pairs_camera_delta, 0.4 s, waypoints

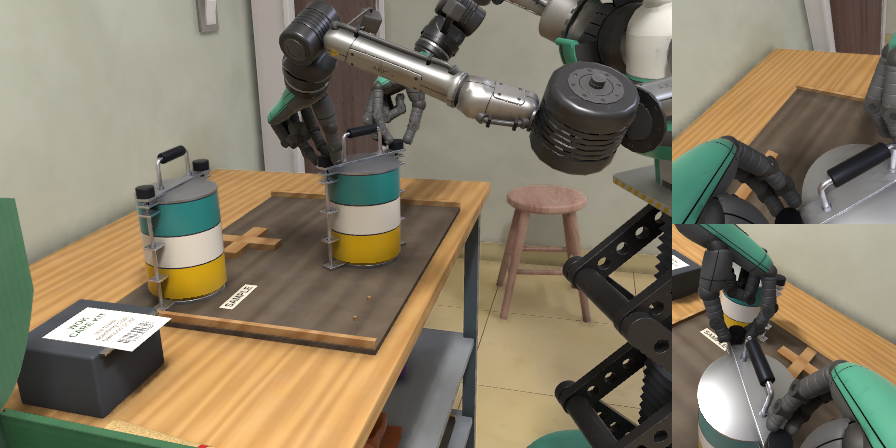R 98 -138 1087, 3 100 0, -100 3 9, 18, tips 15 32 124, 25 61 125, 6 68 125, -10 43 56, -22 41 51. L -16 -101 1009, 32 83 47, 55 24 -80, 18, tips 20 -29 125, 24 -61 125, 5 -63 125, -9 -39 59, -22 -39 53. Base. Camera 1241, -5 -94 -33

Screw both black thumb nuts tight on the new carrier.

R: position x=+1 y=-5 z=-1 rotation rx=+0.1 ry=+2.5 rz=+1.0 grip=+16 thumb thumb_x=+0 thumb_y=-7 thumb_z=+0 index index_x=-1 index_y=+11 index_z=+0 middle middle_x=+1 middle_y=+8 middle_z=+0 ring ring_x=+0 ring_y=-2 ring_z=+6 little little_x=+1 little_y=-2 little_z=+5 | L: position x=-2 y=-9 z=-4 rotation rx=+0.0 ry=+0.9 rz=+0.3 grip=+18 thumb thumb_x=-4 thumb_y=+9 thumb_z=+0 index index_x=+0 index_y=-10 index_z=+0 middle middle_x=+1 middle_y=-9 middle_z=+0 ring ring_x=+0 ring_y=+0 ring_z=+4 little little_x=+1 little_y=+1 little_z=+2 | base forward=+0 left=+0 turn_left=+0.0
